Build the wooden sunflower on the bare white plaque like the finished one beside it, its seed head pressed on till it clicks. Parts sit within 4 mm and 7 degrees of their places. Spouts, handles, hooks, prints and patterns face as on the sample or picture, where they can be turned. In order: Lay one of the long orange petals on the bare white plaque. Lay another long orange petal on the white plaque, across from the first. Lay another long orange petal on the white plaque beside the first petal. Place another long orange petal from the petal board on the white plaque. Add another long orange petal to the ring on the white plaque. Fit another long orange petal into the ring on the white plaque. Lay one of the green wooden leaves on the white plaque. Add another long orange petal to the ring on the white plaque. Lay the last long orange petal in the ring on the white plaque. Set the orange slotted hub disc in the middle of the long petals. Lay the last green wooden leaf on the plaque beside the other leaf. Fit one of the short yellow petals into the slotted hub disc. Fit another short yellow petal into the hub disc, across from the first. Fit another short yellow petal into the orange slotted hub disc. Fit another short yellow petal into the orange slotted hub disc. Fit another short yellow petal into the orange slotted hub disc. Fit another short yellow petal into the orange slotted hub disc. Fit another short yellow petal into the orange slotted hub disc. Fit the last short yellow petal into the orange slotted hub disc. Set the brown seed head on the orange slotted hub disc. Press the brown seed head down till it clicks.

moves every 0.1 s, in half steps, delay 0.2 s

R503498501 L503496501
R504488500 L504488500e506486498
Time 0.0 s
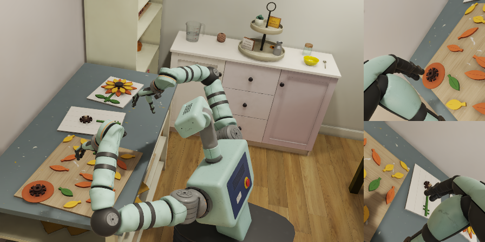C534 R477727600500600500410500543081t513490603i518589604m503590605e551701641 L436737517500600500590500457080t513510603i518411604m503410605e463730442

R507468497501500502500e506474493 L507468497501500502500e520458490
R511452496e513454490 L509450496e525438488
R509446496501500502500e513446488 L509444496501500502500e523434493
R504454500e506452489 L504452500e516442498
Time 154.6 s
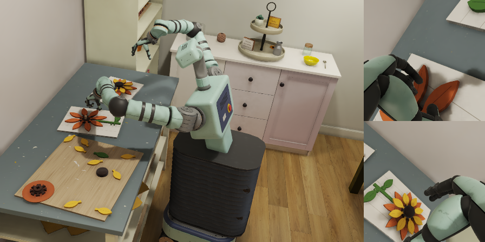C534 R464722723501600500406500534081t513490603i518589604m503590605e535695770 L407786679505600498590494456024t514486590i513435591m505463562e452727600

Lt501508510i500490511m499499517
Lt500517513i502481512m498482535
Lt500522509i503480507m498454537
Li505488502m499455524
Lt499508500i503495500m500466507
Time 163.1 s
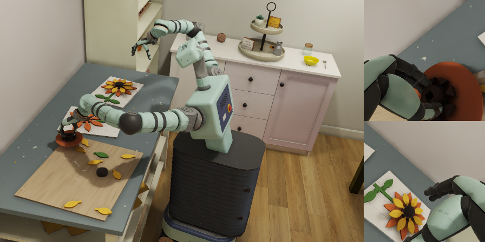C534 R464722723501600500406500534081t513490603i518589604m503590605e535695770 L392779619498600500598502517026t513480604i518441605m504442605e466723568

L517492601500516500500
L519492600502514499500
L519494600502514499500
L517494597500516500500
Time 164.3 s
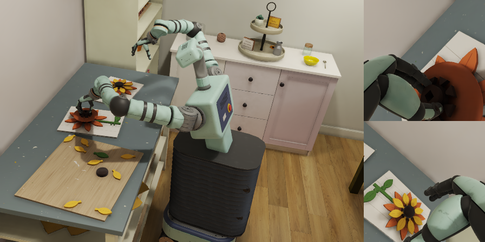C534 R464722723501600500406500534081t513490603i518589604m503590605e535695770 L399780665499600500600501494026t513480604i518441605m504442605e454723595

hold
hold
hold
hold
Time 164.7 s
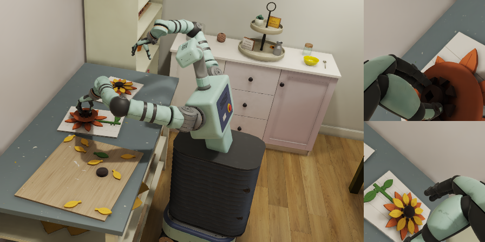C534 R464722723501600500406500534081t513490603i518589604m503590605e535695770 L399780664498600501600502494026t513480604i518441605m504442605e454723595

hold
L503496497
hold
L501496497
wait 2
L504498500497502499500
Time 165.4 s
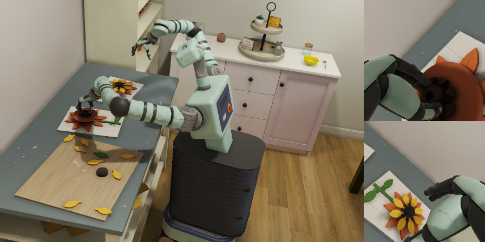C534 R464722723501600500406500534081t513490603i518589604m503590605e535695770 L399780664498600501600502494026t513480604i518441605m504442605e454723594

L504500500497504499500
hold
L502500499
L502502499t500482495m500507497
L504506499
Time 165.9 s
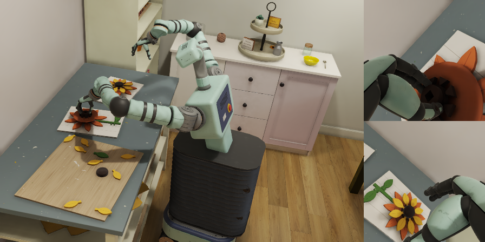C534 R464722723501600500406500534081t513490603i518589604m503590605e535695770 L399781664499600499600501492026t513480604i518441605m504442605e454724594

L504510500
L502512499
L502512499
L502512499
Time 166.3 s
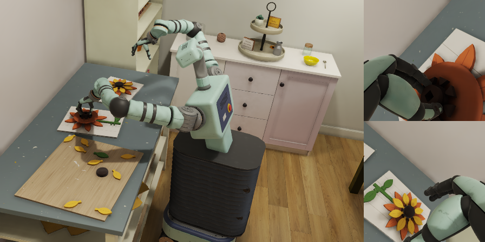C534 R464722723501600500406500534081t513490603i518589604m503590605e535695770 L399783664499600499600501492026t513480604i517441605m503442605e453725595

L502506499
hold
hold
L504498499t500486497i500509498m501506498
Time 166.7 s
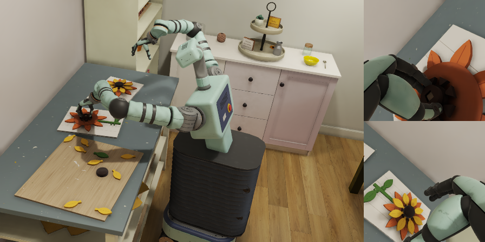C534 R464722723501600500406500534081t513490603i518589604m503590605e535695770 L399786664499600499600501492026t513480604i517441605m503442605e453726595

Lt500495499i500503499m500502499
L502498499t500501500i500499500m500499500
Lt500501500i500499500m500499500
Lt500501500i500498500m500498500
Lt500502500i500497500m500497500
Lt500504500i500495500m500495500
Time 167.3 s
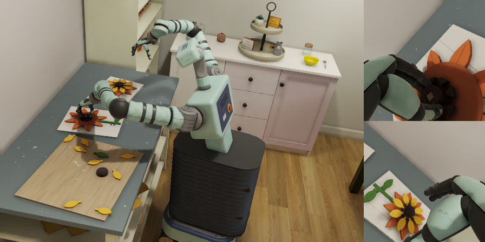C534 R464722723501600500406500534081t513490603i518589604m503590605e535695770 L399786664499600500600501492031t513483604i518440605m503439605e453726595

Li500494500
Li500494500
hold
L502496499
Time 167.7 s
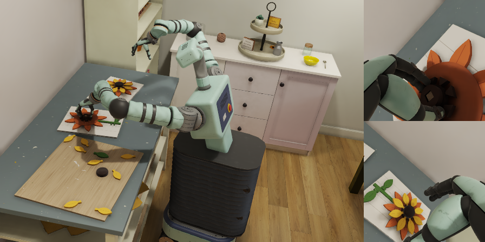C534 R464722723501600500406500534081t513490603i518589604m503590605e535695770 L399786664499600499600501492039t513486604i518434605m503435605e453726595

L502486499
L502476499i500501500
L502472499i500502500
L504472499
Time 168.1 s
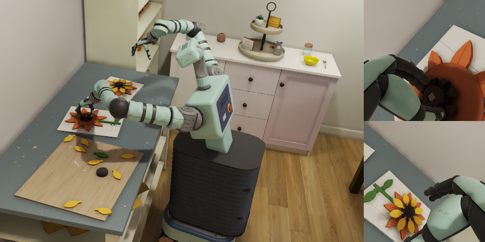C534 R464722723501600500406500534081t513490603i518589604m503590605e535695770 L399783664499600499600501492040t513487604i518433605m503435605e453725594

L504482499
hold
hold
hold
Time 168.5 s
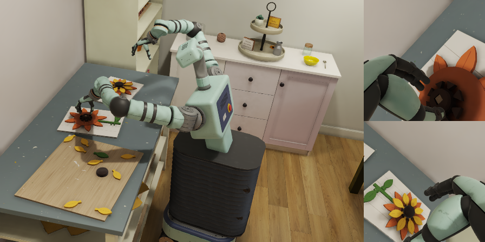C534 R464722723501600500406500534081t513490603i518589604m503590605e535695770 L399781664499600499600501492039t513487604i518434605m503435605e454724594

Lt500502500i500497501m500503499
L503496501t500510501i498489501m501517490
Lt500518500i496482500m501524476
Lt500520499i496483499m501523465
Lt500515498i497488498m501511470
Lm501504483
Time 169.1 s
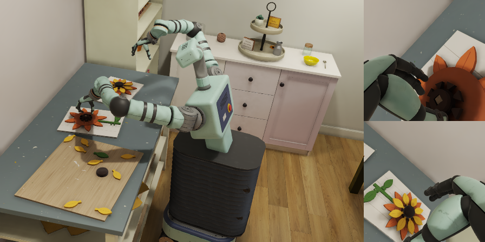C534 R464722723501600500406500534081t513490603i518589604m503590605e535695770 L399780664499600499600501492052t513503605i515416606m504460581e454724594

Lm501501493
Lm500500497
hold
L503498497498498501500t500492501i500508500
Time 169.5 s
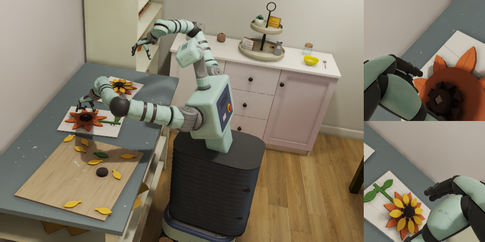C534 R464722723501600500406500534081t513490603i518589604m503590605e535695770 L399780664499600499600501492061t513511603i513411604m505463563e454724594

L507498486498494501500t500489498i499515493
L514498475500488500500t500486492i500516488
L519498462501478502500t500488487i500511488
L526500451500472500500t500490489i500504494
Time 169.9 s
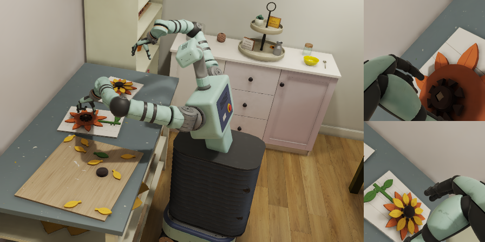C534 R464722723501600500406500534081t513490603i518589604m503590605e535695770 L400781661499600499600501497041t513499602i513427598m505463562e454723593

L529502443500468500500t500495494i500503498
L531504438500466500500t500496497i500503499
L532504435500464500500t500499499i500501499
L530504436500464500500t500495499i501505499m500500499
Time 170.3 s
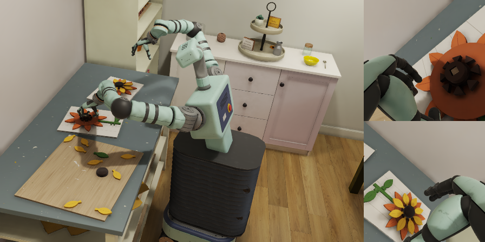C534 R464722723501600500406500534081t513490603i518589604m503590605e535695770 L407782647498600499597502524028t513489591i513434591m505463562e457721586

L532504435499464498500t500499500i500501500m500501500
L532504435499464498500t500497500i500503500m500500499
L532502435500464500500t500501500i500499500m500500501
L531502438500464500500i500499500
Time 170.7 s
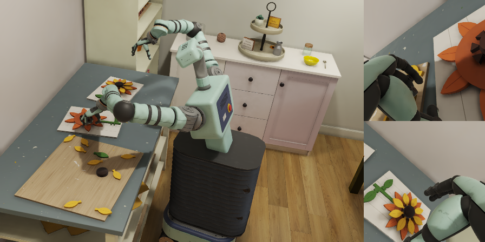C534 R464722723501600500406500534081t513490603i518589604m503590605e535695770 L414784633498600500587502549024t513486590i513436591m505463562e461719578

L531502438499464498500t500501500
L532502435499464498500
L532500435500464500500
L532500435498464501500
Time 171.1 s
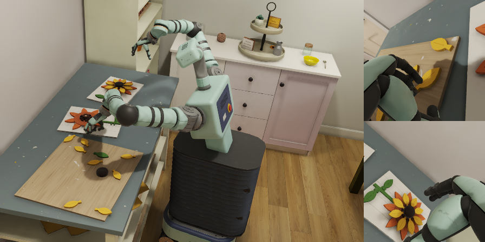C534 R464722723501600500406500534081t513490603i518589604m503590605e535695770 L419784621499600500573501569025t513487590i513435591m505463563e465719571

L532500435497464499500
L531500438499464498500
L531500438499464498500
L530500441499466498500
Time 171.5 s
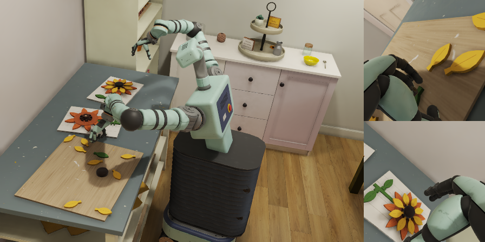C534 R464722723501600500406500534081t513490603i518589604m503590605e535695770 L427785605499600499548501587025t513487590i513435591m505463563e470719563

L525500449500470500500
L521502461498478501500
L516504474497486499500
L509508485499490498500
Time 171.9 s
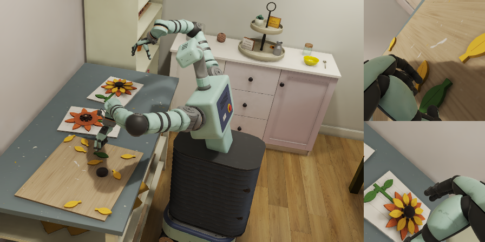C534 R464722723501600500406500534081t513490603i518589604m503590605e535695770 L432786595499600499530501595025t513487590i513435591m505463563e476720557

L504518494
L502520499
L501510502
L503500501
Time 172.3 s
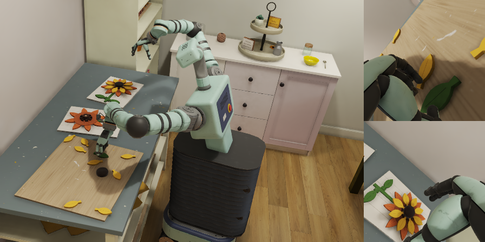C534 R464722723501600500406500534081t513490603i518589604m503590605e535695770 L432790593500600499527501596025t513487590i513435591m505463563e475722557

hold
hold
hold
hold
L501496502
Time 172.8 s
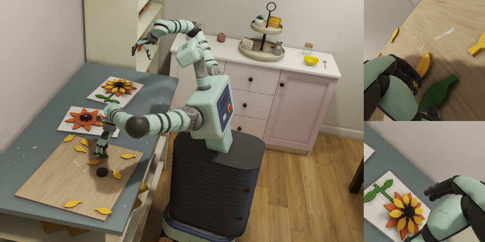C534 R464722723501600500406500534081t513490603i518589604m503590605e535695770 L432791593500600499527501596025t513487590i513435591m505463563e475722557

hold
hold
L505504502
L508514503499502503500
L505516502
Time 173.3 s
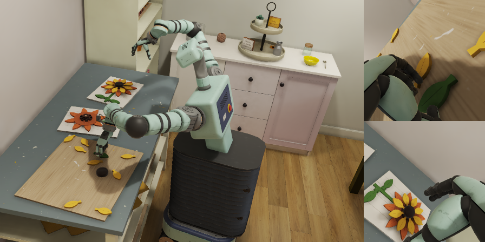C534 R464722723501600500406500534081t513490603i518589604m503590605e535695770 L433792594500600499527501596025t513487590i513435591m505463563e475722557

L503512501500500500500
L502508499
hold
L502500499
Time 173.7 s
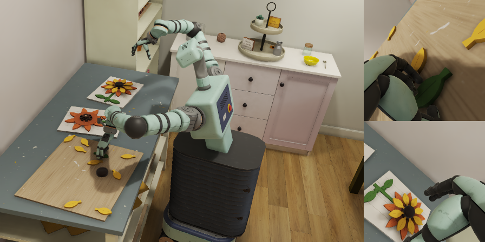C534 R464722723501600500406500534081t513490603i518589604m503590605e535695770 L433795594499600498528502596025t513487590i513435591m505463563e474723558

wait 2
Lt500498500i500502500
Lt501496500i501505500
hold
Li501504501
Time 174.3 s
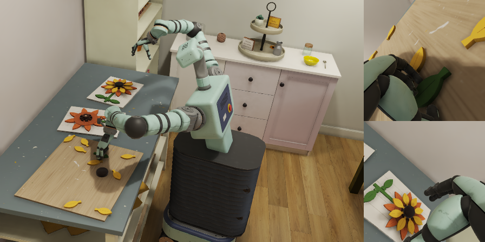C534 R464722723501600500406500534081t513490603i518589604m503590605e535695770 L433795594499600499528501596021t513485590i514438591m505463563e474723558

Lt500498501i500504501
Lt500498501i500504501
Lt500501500i500501500
L503500501t500499499i500502499m500500498
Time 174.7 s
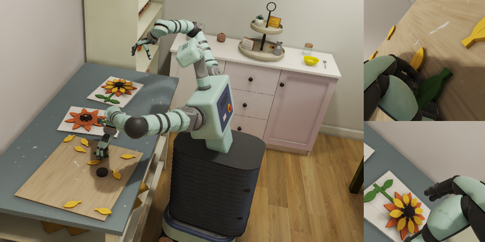C534 R464722723501600500406500534081t513490603i518589604m503590605e535695770 L433795594499600499528502596018t513483591i514441592m505463563e474723558

Lt500498499m500500497
Lt500496499i500504499
Lt500497500m500500497
hold
hold
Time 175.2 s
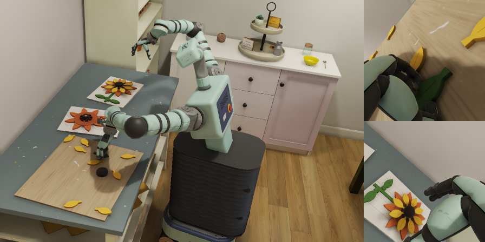C534 R464722723501600500406500534081t513490603i518589604m503590605e535695770 L433795594499600499528502596017t514482590i514441591m505463559e474723558

L502482499m500500497
L503466501
L503468507500504500500
L503480514500510500500i501505499m500499498
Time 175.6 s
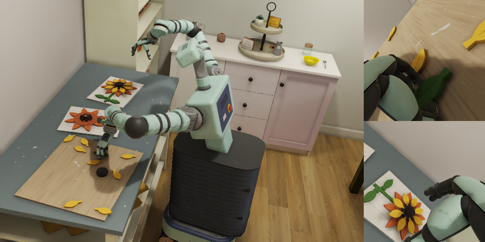C534 R464722723501600500406500534081t513490603i518589604m503590605e535695770 L433791594499600499528501596017t514482591i514441591m505463556e475722557

L504488526500518500500
L503492535500526500500
L504494542500532500500
L504494548500534500500
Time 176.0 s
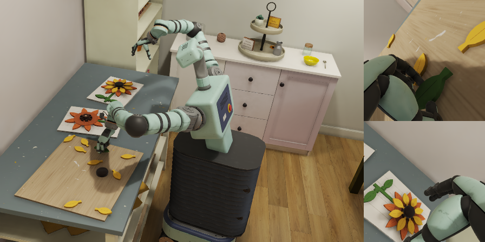C534 R464722723501600500406500534081t513490603i518589604m503590605e535695770 L433789599499600499540502592017t514482591i514441592m505462554e474721558

L505496550500534500500
L505496550500536500500e483494522
L504496548500536500500e485492521
L505496550502536499500
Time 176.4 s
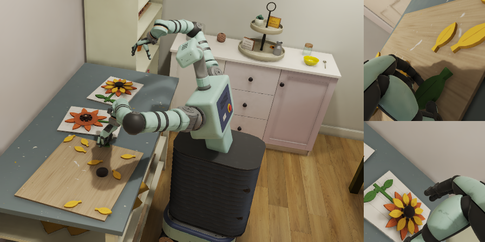C534 R464722723501600500406500534081t513490603i518589604m503590605e535695770 L434789610499600498563502578017t514482591i514441592m505462554e471720562

L505498550502536499500
L504498548501536502500
L504496548501534502500
L504496548502534499500
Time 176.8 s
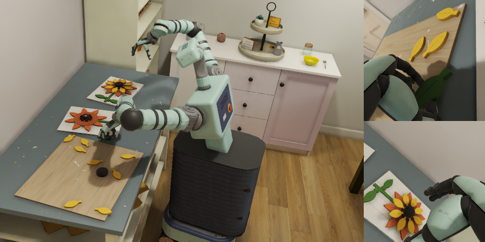C534 R464722723501600500406500534081t513490603i518589604m503590605e535695770 L434789621498600499582502557017t514482591i514441592m505462554e468719566

L504496548502536499500
L504498548500536500500
L504498548500536500500
L505496550500536500500
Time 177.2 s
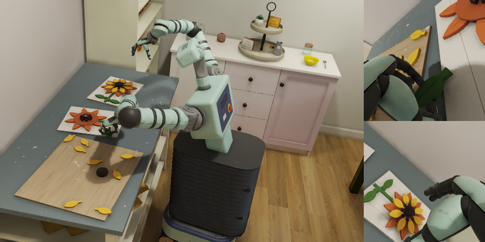C534 R464722723501600500406500534081t513490603i518589604m503590605e535695770 L435789633499600499595502530017t514482591i514441592m505462554e465719570

L504496548502534499500
L503496546503534501500
L503500540501530502500
L503504533500524500500
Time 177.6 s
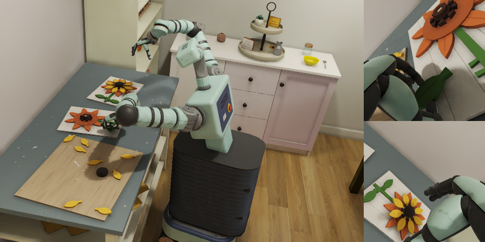C534 R464722723501600500406500534081t513490603i518589604m503590605e535695770 L435789644498600500600502504017t514482591i514441592m505462554e463720573

L503508525502516499500
L503510514502510499500
L502506506500506500500
hold
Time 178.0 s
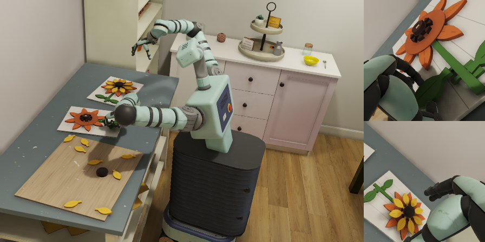C534 R464722723501600500406500534081t513490603i518589604m503590605e535695770 L435791648499600500600501493017t514482591i514441592m505462554e461721576

hold
hold
L501498497501502502500
L499500496501506502500
L499500498
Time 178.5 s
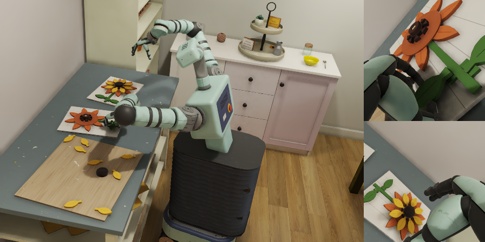C534 R464722723501600500406500534081t513490603i518589604m503590605e535695770 L435792648498600500600502491017t514482591i514441592m505462554e461722575

L497500499
L496502501
L498504501
L500502500
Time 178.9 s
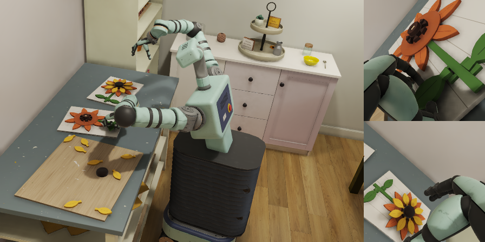C534 R464722723501600500406500534081t513490603i518589604m503590605e535695770 L434793648498600500599502489017t514482591i514441592m505462554e461722575

L502500499
L502500499i500504499
L503502501t500499499i500503499m500501501
Lm500501502
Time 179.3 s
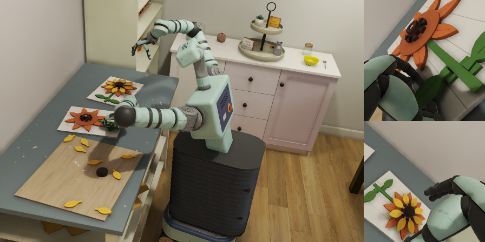C534 R464722723501600500406500534081t513490603i518589604m503590605e535695770 L434794648498600500599502489017t514482591i514441592m505462554e461723575

hold
hold
Li500501500
Lt500500501i500501500m500500499
L503496501t500501500i500499500
